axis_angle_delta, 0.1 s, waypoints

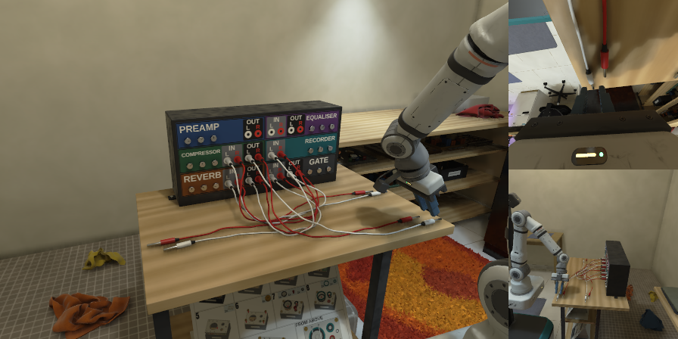R 416 -136 45, 1 -53 -85, 100 2 0, 21. Base. Camera -156 487 422, 90 -27 -35, -29 -96 -1

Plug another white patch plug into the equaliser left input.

position: -0.3 0.2 -1.2; rotation: 0.00 0.02 1.00 3.0
base: 0.0 0.0 0.0
